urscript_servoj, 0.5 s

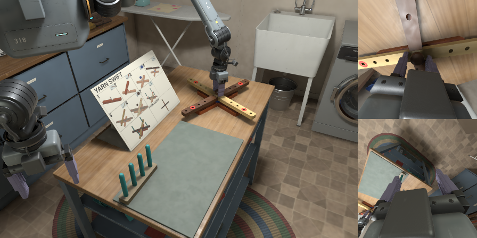R joints 83 -15 6 11 -64 -98 78, 660 -10 330, 0 0 -100, 0 -100 0, 94. L joints 45 108 -106 91 -30 12 -15, 99 701 76, 0 0 -100, -100 5 0, 47. Torso joints 787. Base. Camera 1119 132 789, -75 26 -61, 35 94 -3
servoj([1.4460, -0.2680, 0.0980, 0.1855, -1.1159, -1.7154, 1.3661]) # right
rq_move(0) # right
servoj([0.7782, 1.8763, -1.8548, 1.5858, -0.5180, 0.2049, -0.2589]) # left
rq_move(126) # left
set_torso([0.787])
set_base([0.000, 0.000, 0.0000])

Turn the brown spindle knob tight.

servoj([1.4483, -0.2681, 0.0998, 0.1840, -1.1166, -1.7170, 1.3668]) # right
servoj([1.0097, 1.9052, -1.9814, 1.5825, -0.6238, 0.1649, 0.8376]) # left
set_torso([0.786])
set_base([0.000, 0.000, 0.0003])
